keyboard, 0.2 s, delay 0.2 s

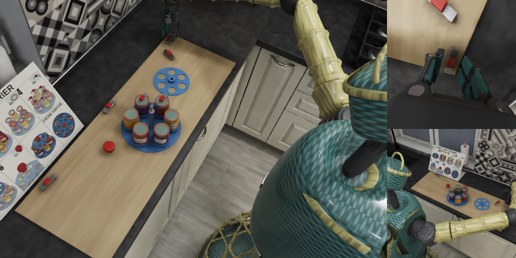R 10 1072 1214, 0 100 0, -90 0 43, 42. Base. Camera 2036, 9 83 55, 99 -11 0

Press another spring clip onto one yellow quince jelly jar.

> s1 x40
